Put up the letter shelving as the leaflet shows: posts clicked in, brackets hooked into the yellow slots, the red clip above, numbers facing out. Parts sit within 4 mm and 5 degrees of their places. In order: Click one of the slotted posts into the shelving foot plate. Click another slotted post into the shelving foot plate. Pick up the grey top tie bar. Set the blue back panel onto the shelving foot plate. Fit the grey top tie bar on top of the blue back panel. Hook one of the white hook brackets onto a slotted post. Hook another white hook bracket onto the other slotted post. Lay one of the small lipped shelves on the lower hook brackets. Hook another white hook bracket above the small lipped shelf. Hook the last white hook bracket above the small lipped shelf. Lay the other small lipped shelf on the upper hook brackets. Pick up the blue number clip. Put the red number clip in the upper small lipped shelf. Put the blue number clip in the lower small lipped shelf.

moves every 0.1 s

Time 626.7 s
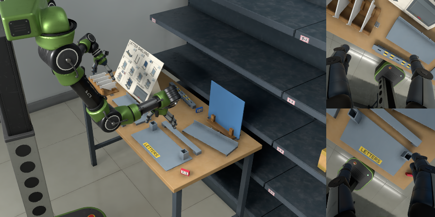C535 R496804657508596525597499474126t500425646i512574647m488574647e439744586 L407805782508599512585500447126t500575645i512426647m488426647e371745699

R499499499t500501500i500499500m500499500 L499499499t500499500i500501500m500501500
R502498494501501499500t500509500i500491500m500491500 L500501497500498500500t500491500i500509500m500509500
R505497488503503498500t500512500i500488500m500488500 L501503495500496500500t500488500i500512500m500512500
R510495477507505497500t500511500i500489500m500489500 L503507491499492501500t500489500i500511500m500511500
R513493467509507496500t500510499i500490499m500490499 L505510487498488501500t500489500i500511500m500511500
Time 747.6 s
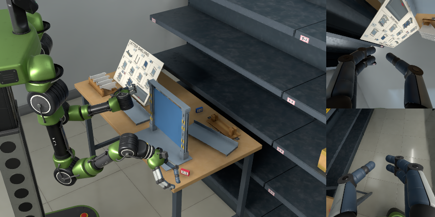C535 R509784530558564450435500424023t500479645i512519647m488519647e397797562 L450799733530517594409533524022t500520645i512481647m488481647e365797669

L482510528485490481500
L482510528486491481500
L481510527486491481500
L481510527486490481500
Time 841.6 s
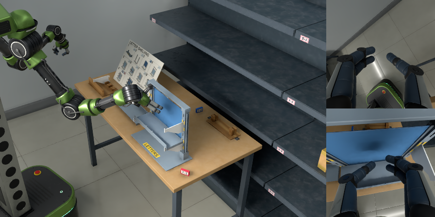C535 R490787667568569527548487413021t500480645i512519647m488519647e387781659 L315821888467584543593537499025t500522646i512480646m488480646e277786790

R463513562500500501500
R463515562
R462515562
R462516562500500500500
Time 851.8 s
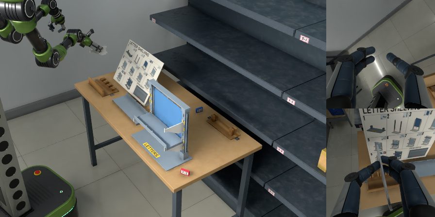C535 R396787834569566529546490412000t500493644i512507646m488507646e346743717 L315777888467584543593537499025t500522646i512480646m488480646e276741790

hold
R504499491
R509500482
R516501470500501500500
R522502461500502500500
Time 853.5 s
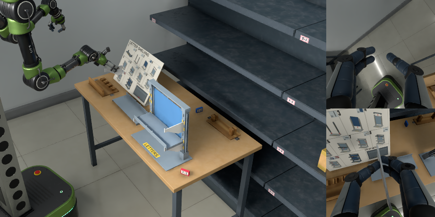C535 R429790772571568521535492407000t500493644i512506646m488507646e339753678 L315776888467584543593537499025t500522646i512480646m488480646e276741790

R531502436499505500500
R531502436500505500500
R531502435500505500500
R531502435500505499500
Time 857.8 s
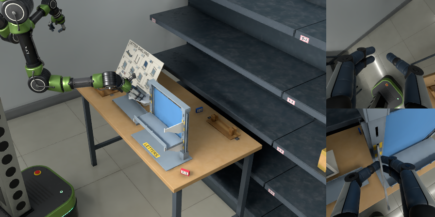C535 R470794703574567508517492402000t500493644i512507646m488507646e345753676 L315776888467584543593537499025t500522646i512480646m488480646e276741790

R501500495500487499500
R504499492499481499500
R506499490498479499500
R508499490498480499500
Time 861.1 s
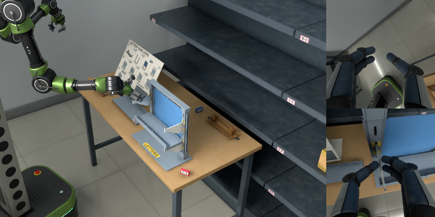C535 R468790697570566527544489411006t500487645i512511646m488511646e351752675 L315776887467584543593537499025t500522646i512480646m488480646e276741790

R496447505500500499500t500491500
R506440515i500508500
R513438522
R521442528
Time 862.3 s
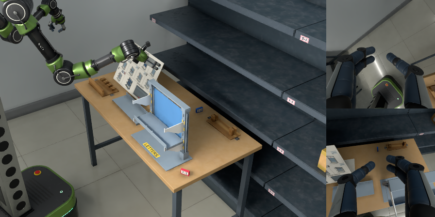C535 R489756723570566527544489411024t500479645i512520646m488520646e375745681 L315776888467584543593537499025t500522646i512480646m488480646e276741789

R505497506
hold
hold
hold
hold
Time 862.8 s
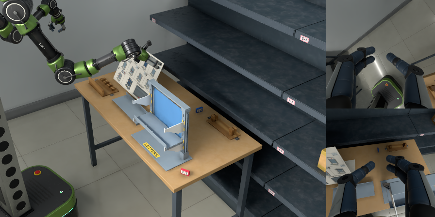C535 R490756724570566527544489411024t500479645i512520646m488520646e377744681 L315776887467584543593537499025t500522646i512480646m488480646e276741789

B503496500
B508489500
B515481500
B521473500
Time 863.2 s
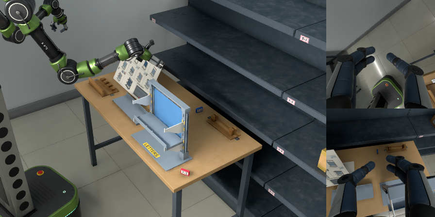C535 R494755724571565527544489411024t500479645i512520646m488520646e382744681 L319776887467584543593537499025t500522646i512480646m488480646e282741789

B526466500
B530459500
B535454500
B538450500
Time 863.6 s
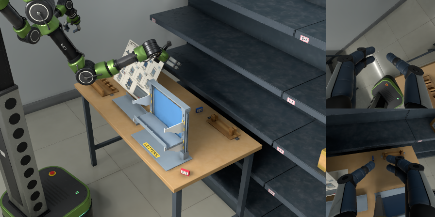C535 R519756722570566527544489411024t500479645i512520646m488520646e403744680 L344776886467584543593537499025t500522646i512480646m488480646e302741788

B540448500
B541446500
B543444500
B543444500
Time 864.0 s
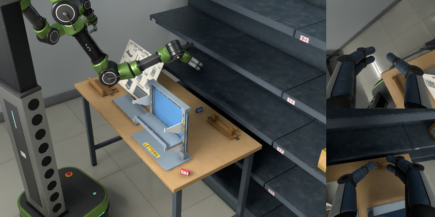C535 R545756720570566527544489411024t500479645i512520646m488520646e432744678 L370776884467584543593537499025t500522646i512480646m488480646e331741786

B541446500
B538449500
B536453500
B532458500
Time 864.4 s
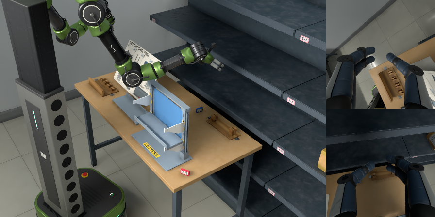C535 R576756717570566527544489411024t500479645i512520646m488520646e459744676 L401776881467584543593537499025t500522646i512480646m488480646e358741784

B528464500
B522471500
B517478500
B511486500
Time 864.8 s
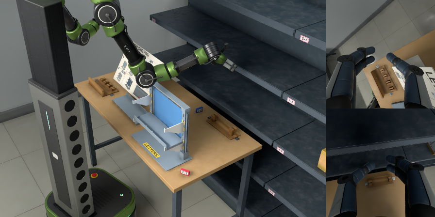C535 R590756717570566527545489411024t500479645i512520646m488520646e475744674 L415776881466584543593537499025t500522646i512480646m488480646e374741782

hold
R496497500
hold
hold
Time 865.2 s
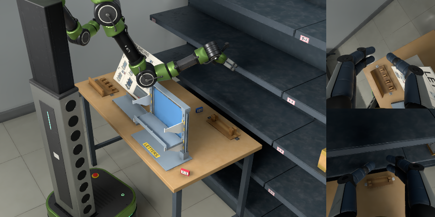C535 R589755717571566527544489411024t500479645i512520646m488520646e477744674 L415776881467584543593537499025t500522646i512480646m488480646e376741782

hold
hold
hold
hold
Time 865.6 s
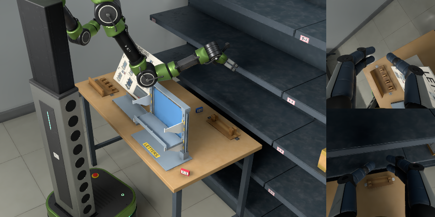C535 R591756717570566527544489411024t500479645i512520646m488520646e477744675 L416776881467584543593537499025t500522646i512480646m488480646e377741783

hold
hold
R491502503499498500500i500499500
R484507506498495501500t500504499i500496499m500496499
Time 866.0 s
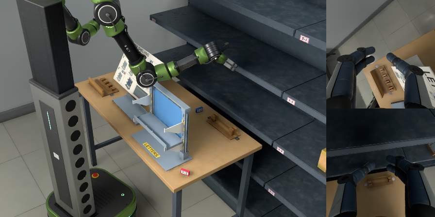C535 R589756717570566527545489412023t500479645i512520646m488520646e477744675 L415776881467584543593537499025t500522646i512480646m488480646e376741782

R474513511496492502500t500501500i500499500m500499500
R465517514494489503500t500505499i500496499m500495499
R455521518493486503500t500498501i500501501m500501501
R447525520492483504500
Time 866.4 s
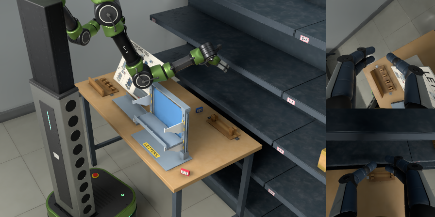C535 R578762722564570531556485419019t500481645i512518646m488517646e472746675 L416776881467584543593537499025t500522646i512480646m488480646e377741783

R443527521491482504500
R442529522490481504500
R442529523490481505500i500501500m500501500
R441529523490481505500
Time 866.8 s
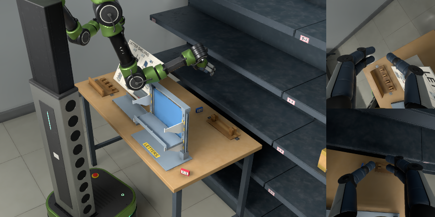C535 R562770729556575535570480432022t500479645i512519647m488519647e463749676 L415776881467584543593537499025t500522646i512480646m488480646e377741783

R441529523490481505500
R440528523490481505500
R440528523491481505500
R440528522491481505500
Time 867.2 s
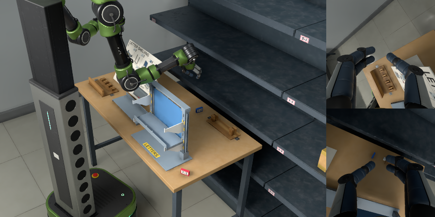C535 R540781738542583537585478453023t500479645i512520647m488519647e455751676 L415776881467584543593537499025t500522646i512480646m488480646e377741783

R440528522491481505500
R440529522491480505500
R440529522491480505500
R441529521491480505500
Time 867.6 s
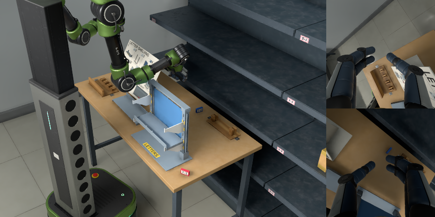C535 R521791745530588536594478475023t500479645i512520647m488519647e449752676 L415776881467584543593537499025t500522646i512480646m488480646e377741783

R441529521491481504500
R440529520490481504500
R439529520491481504500
R440528520491481505500
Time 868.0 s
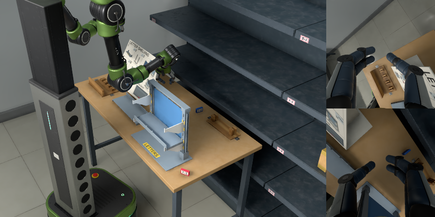C535 R502800752519593532598481497023t500479645i512520647m488519647e445752676 L415776881467584543593537499025t500522646i512480646m488480646e377741783

R440529519491480505500
R441531518491480505500 L500499499
R442534517491480506500
R445537516492480507500
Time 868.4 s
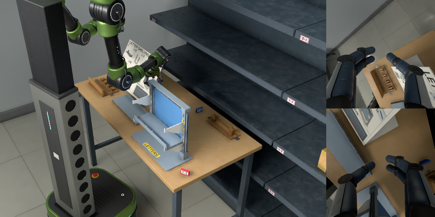C535 R483811759507597525597487521023t500479645i512520647m488519647e444752678 L415776881467584543593537499025t500522646i512480646m488480646e377741783

R450541514493480509500
R455544511494480511500
R463543508495481513500
R469541505496483513500
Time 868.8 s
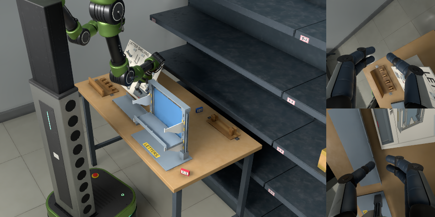C535 R468825763491598517591501542023t500479645i512520647m488519647e447751686 L415776881467584543593537499025t500522646i512480646m488480646e377741783

R476536502497486512500
R481531500498489511500
R485526500499493509500
R490521500500495506500
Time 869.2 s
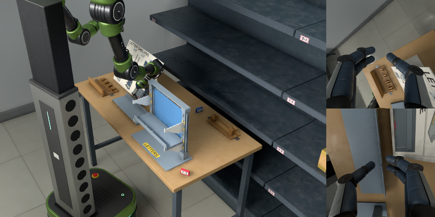C535 R462835763478597513584512552023t500479645i512520647m488519647e451748695 L415776881467584543593537499025t500522646i512480646m488480646e377741783

R494513500
R497507499500499501500
hold
hold
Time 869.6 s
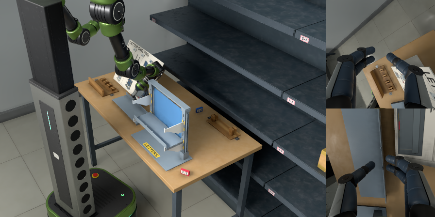C535 R461838763476596513583514553023t500479645i512520647m488519647e453747698 L415776881467584543593537499025t500522646i512480646m488480646e377741783

R500499499
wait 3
R501499499
hold
hold
R500507499
R499516500
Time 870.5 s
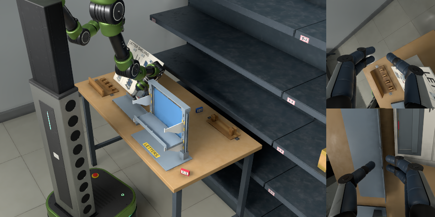C535 R461838764476596513584514553023t500479645i512520647m488519647e453747698 L415776881467584543593537499025t500522646i512480646m488480646e377741783

R498522501
R497522503
R497518502
R498514502
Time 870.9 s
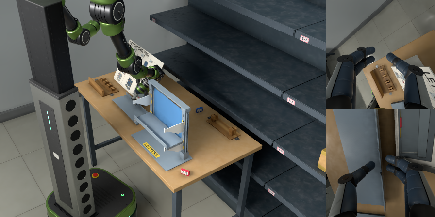C535 R461846765476596513584514553023t500479645i512520647m488519647e456744704 L415776881467584543593537499025t500522646i512480646m488480646e377741783

hold
hold
hold
hold
hold
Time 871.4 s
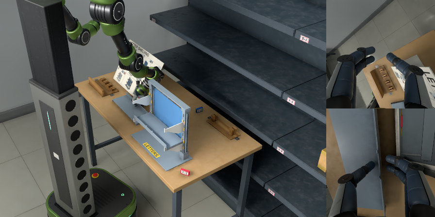C535 R460848765476596513584514553023t500479645i512520647m488519647e457743707 L415776881467584543593537499025t500522646i512480646m488480646e377741783

Rt500505500i500494500m500495500
hold
Ri500494500m500495500
Rt500505500i500494500m500495500
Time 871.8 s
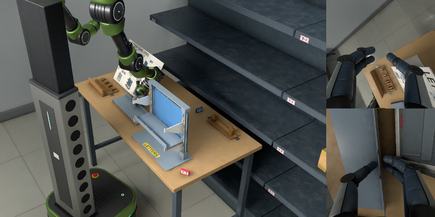C535 R460848765476596513584514553013t500484645i512514647m488515647e457743707 L415776881467584543593537499025t500522646i512480646m488480646e377741783

Rt500505500i500494500m500495500
Rt500505500i500494500m500495500
Rt500505500i500494500m500494500
Rt500505500i500495500m500494500
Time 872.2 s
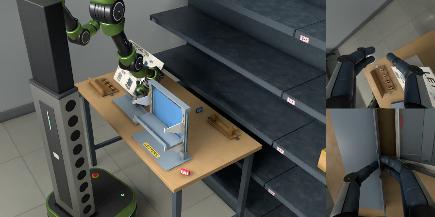C535 R460848765476596513584514553001t500490646i512507647m488509647e457743707 L415776881467584543593537499025t500522646i512480646m488480646e377741783

Rt500501500i500498500m500497500
Rt500510495i500491495m500493496
R499500499t500520488i500483490m500485491
Rt500527483i500478487m500479488
R500497499500500501500
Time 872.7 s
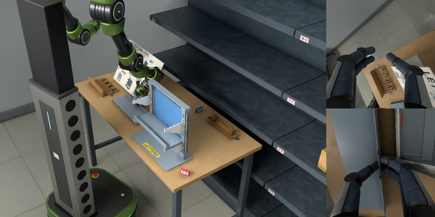C535 R460848765476596513584514553000t500492644i512506646m488507646e457743707 L415776881467584543593537499025t500522646i512480646m488480646e377741783

R500492499499500502500
R501485499498500505500
R501477500496500507500
R501473500494500509500
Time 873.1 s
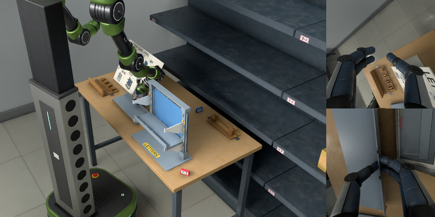C535 R460845765472595511583518553000t500492644i512506646m488507646e457743707 L415776881467584543593537499025t500522646i512480646m488480646e377741783

R501470500494500509500
R501476499495500508500
R500484499
R500491499498500503500
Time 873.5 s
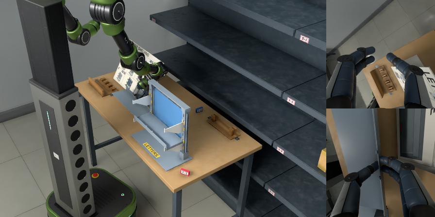C535 R460837765464593506581528552000t500492644i512506646m488507646e459742708 L415776881467584543593537499025t500522646i512480646m488480646e377741783

hold
hold
hold
hold
hold
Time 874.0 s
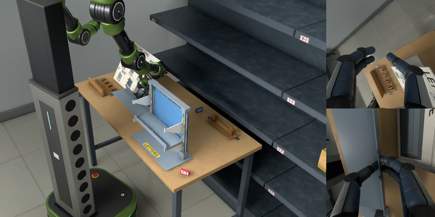C535 R460837765464593505581529551000t500492644i512506646m488507646e459741708 L415776881467584543593537499025t500522646i512480646m488480646e377741783

R499499498
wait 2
R500495501500502500500 L503495497500499501500
R500490504500505499500 L507491495499498502500
R500481508500509498500 L511486494499496503500
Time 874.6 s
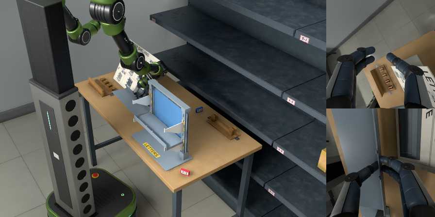C535 R460836766464593506582528550000t500492644i512506646m488507646e459742707 L416776880466584542593538500025t500522646i512480646m488480646e377740783

R500473510499512497500 L513483493498496503500
R499461510500517496500 L513483493498496503500
R500451509500520496500 L511485493499496503500
R501444505501523497500 L507490495
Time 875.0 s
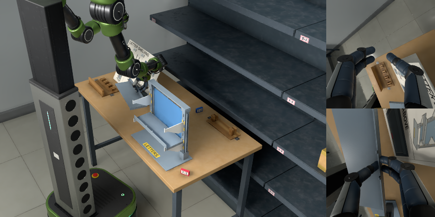C535 R461823770471595512591524533000t500492644i512506646m488507646e454747698 L420770878460583539591541504025t500522646i512480646m488480646e381738785

R503441501502524498500
R506441497503525499500
R509441494504525499500
R511442492505525500500
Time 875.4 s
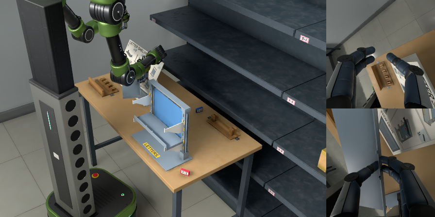C535 R463807770477595521597521510000t500492644i512506646m488507646e448751686 L421770878460583539591542504025t500522646i512480646m488480646e382738785

R513444490506525501500
R516445489506525502500
R518447489505525502500
R521450490504525502500
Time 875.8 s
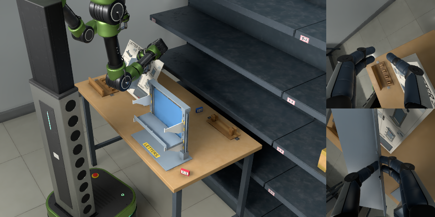C535 R469788767485593533596522481000t500492644i512505646m488507646e443752677 L421770878460583539591542505025t500522646i512480646m488480646e382738785

R523454492503525502500
R525459494502525502500
R526463496501525502500
R528468497501525502500
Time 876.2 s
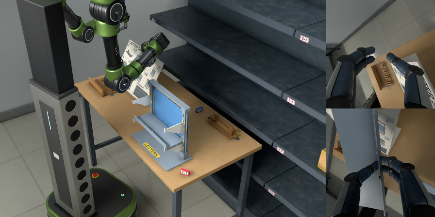C535 R477775765493593537586524456000t500492644i512505646m488507646e441753674 L421770878460583539591542505025t500522646i512480646m488480646e382738785

R529470498500525502500
R530472499500525502500
R531473499500525502500
R531473499501526502500
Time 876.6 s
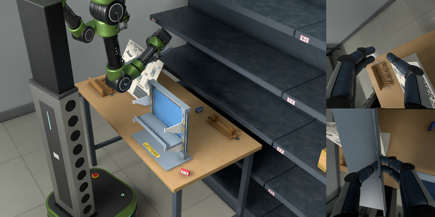C535 R487766765502593538570526433000t500492644i512505646m488507646e443753675 L421770878460583539591542505025t500522646i512480646m488480646e382738785

R531473499501526502500
R531472499501526502500
R530472498501525502500
R530471498501525502500
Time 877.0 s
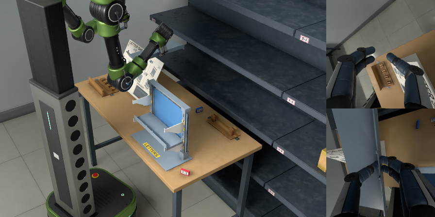C535 R497758765510593536548527417000t500492644i512505646m488507646e445752677 L421770878460583539591542505025t500522646i512480646m488480646e382738785

R531472497501525502500
R530473498501524502500
R528475497501523502500
R525478498501520501500
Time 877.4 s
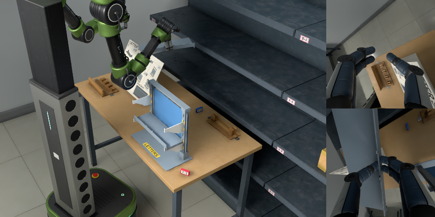C535 R507750764517593533524528407000t500492644i512505646m488507646e449751680 L421770878460583539591542505025t500522646i512480646m488480646e382738785

R521481498501518501500
R517484499502514501500
R512487499502511501500
R508491499501507500500
